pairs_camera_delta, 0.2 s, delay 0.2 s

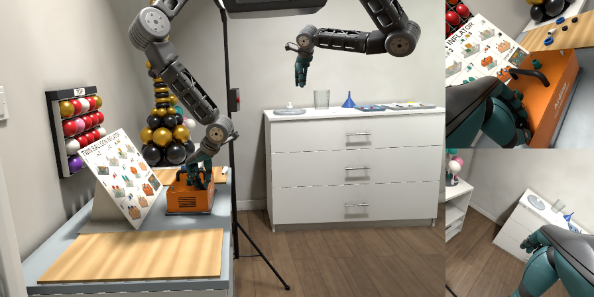R 345 -286 1566, 5 97 22, 7 -22 97, 96, tips 15 -12 123, 21 106 124, 4 106 125, -13 107 122. L -73 119 1189, 5 98 21, 79 8 -60, 16, tips 15 -28 124, 24 -59 125, 6 -59 125, -10 -42 57. Base. Camera 476, -6 -97 -22

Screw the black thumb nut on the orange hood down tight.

R: position x=+0 y=+0 z=+0 | L: position x=+1 y=-1 z=+1 rotation rx=+2.2 ry=+33.6 rz=+7.4 grip=-16 thumb thumb_x=+1 thumb_y=-26 thumb_z=-9 index index_x=-2 index_y=+13 index_z=-5 middle middle_x=+0 middle_y=+12 middle_z=-5 ring ring_x=+0 ring_y=-1 ring_z=-1 | base forward=+0 left=+0 turn_left=+0.0
